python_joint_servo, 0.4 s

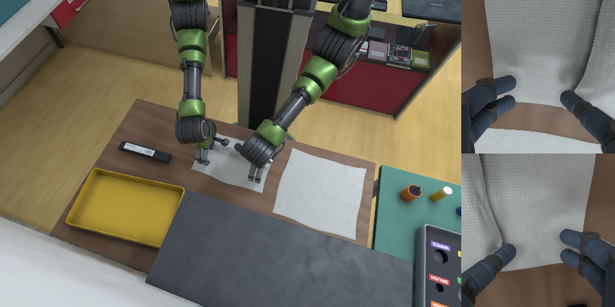R joints -18 -4 78 13 -108 21, 339 -116 40, 6 0 -100, 100 -5 6, 45, tips 0 -32 146, 12 30 147, -12 30 147. L joints -25 1 73 13 -107 22, 353 73 40, 7 0 -100, -100 5 -7, 46, tips 0 32 146, 12 -31 147, -12 -31 147. Torso joints 833. Base. Camera 763 120 902, -45 -16 -88, -29 96 -2
right.servo_j([-0.312, -0.071, 1.362, 0.226, -1.883, 0.366])
right.gripper.move(0.045)
right.move_thumb(0.000, -0.032, 0.146)
right.move_index(0.012, 0.030, 0.147)
right.move_middle(-0.012, 0.030, 0.147)
left.servo_j([-0.433, 0.010, 1.275, 0.229, -1.869, 0.383])
left.gripper.move(0.046)
left.move_thumb(0.000, 0.032, 0.146)
left.move_index(0.012, -0.031, 0.147)
left.move_middle(-0.012, -0.031, 0.147)
torso.move(0.833)
base.move(0.000, 0.000, 0.000)

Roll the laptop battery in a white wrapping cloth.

right.servo_j([-0.312, -0.084, 1.440, 0.222, -1.930, 0.379])
right.gripper.move(0.049)
right.move_thumb(0.000, -0.034, 0.146)
right.move_index(0.012, 0.033, 0.147)
right.move_middle(-0.012, 0.033, 0.147)
left.servo_j([-0.434, -0.007, 1.355, 0.223, -1.915, 0.398])
left.gripper.move(0.049)
left.move_thumb(0.000, 0.033, 0.146)
left.move_index(0.012, -0.032, 0.147)
left.move_middle(-0.012, -0.033, 0.147)
